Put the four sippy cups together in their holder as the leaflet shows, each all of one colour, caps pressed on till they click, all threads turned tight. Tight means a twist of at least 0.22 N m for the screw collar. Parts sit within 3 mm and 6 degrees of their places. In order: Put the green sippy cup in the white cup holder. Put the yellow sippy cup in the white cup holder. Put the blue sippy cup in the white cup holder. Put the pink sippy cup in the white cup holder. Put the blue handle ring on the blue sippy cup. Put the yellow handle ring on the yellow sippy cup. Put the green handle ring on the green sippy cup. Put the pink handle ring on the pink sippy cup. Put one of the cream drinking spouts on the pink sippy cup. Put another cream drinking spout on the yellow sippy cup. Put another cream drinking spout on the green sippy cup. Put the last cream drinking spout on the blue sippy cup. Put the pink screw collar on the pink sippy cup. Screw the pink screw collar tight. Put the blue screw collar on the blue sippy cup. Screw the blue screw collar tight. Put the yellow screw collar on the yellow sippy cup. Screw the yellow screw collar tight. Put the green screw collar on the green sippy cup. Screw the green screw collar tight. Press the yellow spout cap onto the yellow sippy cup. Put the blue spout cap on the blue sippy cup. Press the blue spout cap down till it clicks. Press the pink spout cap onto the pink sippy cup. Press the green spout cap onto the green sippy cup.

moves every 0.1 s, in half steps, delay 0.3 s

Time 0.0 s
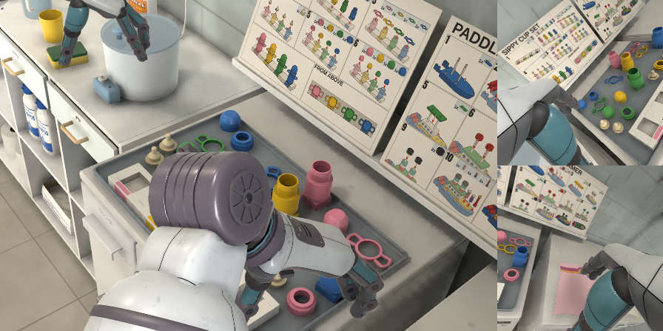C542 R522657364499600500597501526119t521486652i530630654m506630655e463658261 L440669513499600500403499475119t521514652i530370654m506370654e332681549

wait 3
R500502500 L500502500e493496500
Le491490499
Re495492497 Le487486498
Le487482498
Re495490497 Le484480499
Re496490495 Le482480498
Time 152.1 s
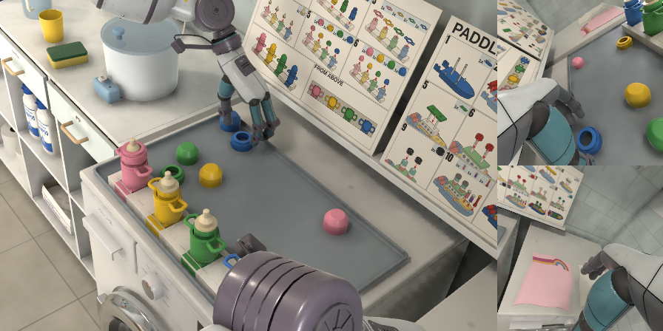C542 R537654331500600500597500526119t521486652i530630654m506630654e436622238 L508717522500600500424500565066t521486653i534399655m509399654e386624532

L500520500t500490500i500510500m500510500
L500506500t500489500i500511500m500511500
Lt500490500i500505500m500504500
L500500500t500502500i500501500
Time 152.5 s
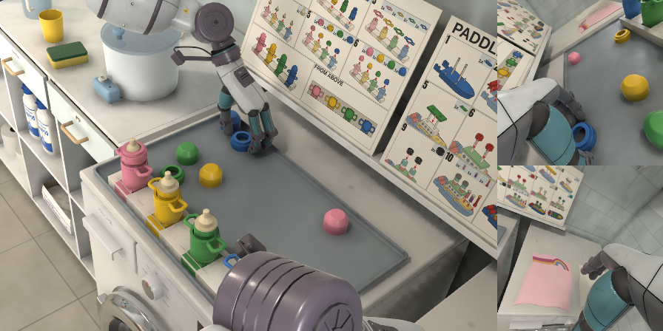C542 R537654331500600500597500526119t521486652i530630654m506630654e436622238 L508724522500600501424500565052t521478653i534406655m509406654e387627531

L501496498t501496499i500503499m500502499
L501482484500502500500t501489497i499507498m500506498
L500466464500506500500t502483496i499509498m500508498
L501456433500512500500t501484497
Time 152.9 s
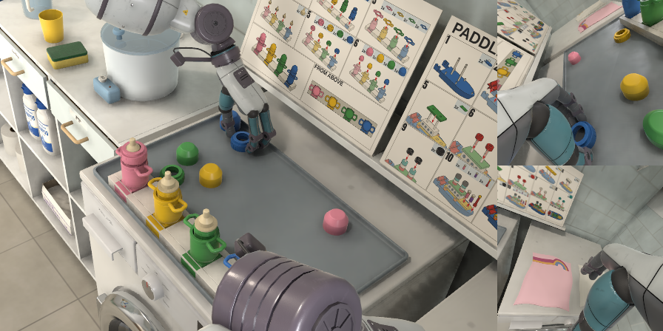C542 R537654331500600500597500526119t521486652i530630654m506630654e436622238 L508724522500600501424500565045t521476654i534410655m509410654e387627531

L500456409500516500500t501483497i499510499m500508498e509464497
L501460393500518500500t501484497
L504460392500516500500
L501462393499516502500
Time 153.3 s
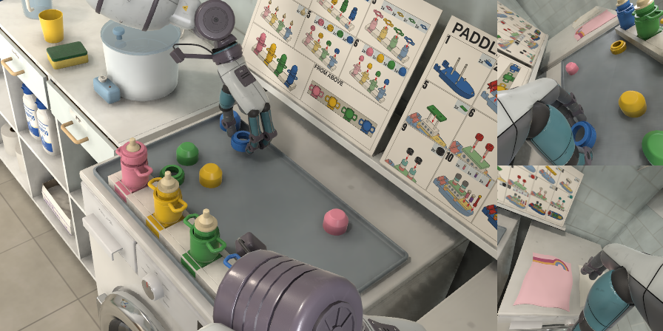C542 R537653331500600500597500526119t521486652i530630654m506630654e436622238 L508717512501600501428500569042t522474653i534411654m509412654e386624532

L503460394499518502500
L503458394499518502500
L501460393499518502500
L502458391500518500500
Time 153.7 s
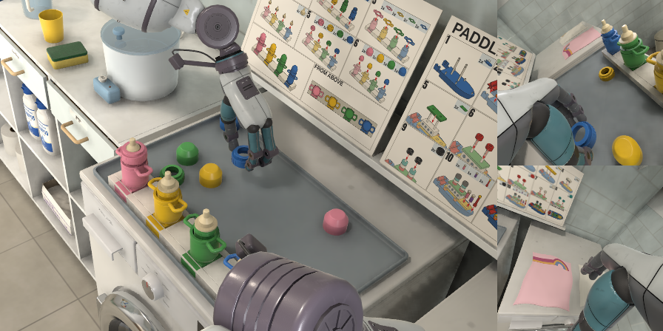C542 R537654331500600500597500526119t521486652i530630654m506630654e436622238 L508709490501600501436500577041t522474653i534412655m509412654e389617530

L501460393500518500500
L501460393497518501500e535472473
L500462395499518502500e540474469
L501460393500518500500e542476465
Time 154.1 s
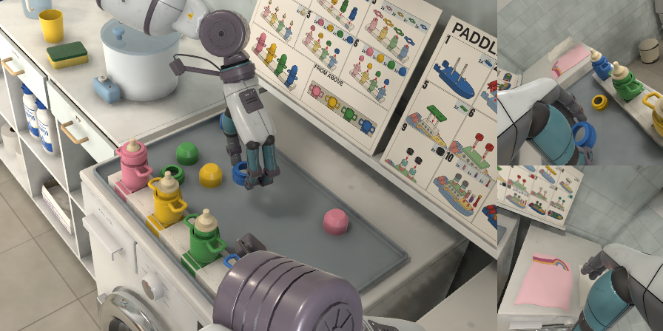C542 R537654331500600500597500526119t521486652i530630654m506630654e436622238 L508701469501600501447499585041t522474653i534412655m509412654e395612526

L503460394500518500500e541478463
L503458394499516502500
L501460393499516502500
L501464393500518500500
